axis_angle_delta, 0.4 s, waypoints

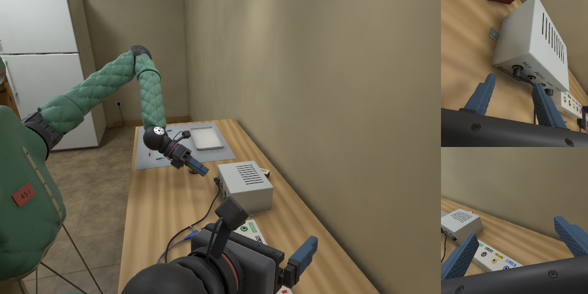R 734 -419 275, 72 66 -21, 69 -71 14, 110. L 660 111 70, 79 -34 -51, 9 -76 64, 53. Camera 618 -721 570, 11 89 -44, 99 -12 0

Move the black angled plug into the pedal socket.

right position: 0.0 0.0 0.0; rotation: -0.72 -0.70 -0.04 0.1
left position: 3.3 -2.1 -2.5
